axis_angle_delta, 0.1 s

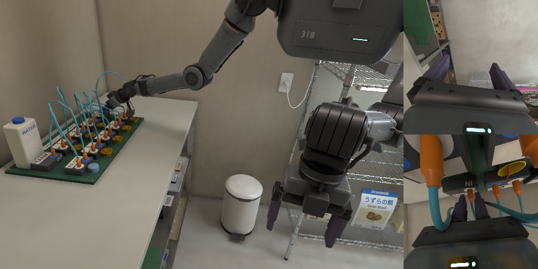R -37 -924 73, 9 -77 -64, 99 13 -1, 21. L 535 -32 226, 0 0 -100, 0 100 0, 94. Base. Camera 905 -124 590, -84 -25 -48, -32 95 6

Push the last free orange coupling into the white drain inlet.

right position: -0.5 3.4 2.4; rotation: -0.64 0.62 0.46 0.1
left position: 0.0 0.1 -0.1; rotation: 0.88 0.47 0.07 0.1
base: 0.0 0.0 0.0
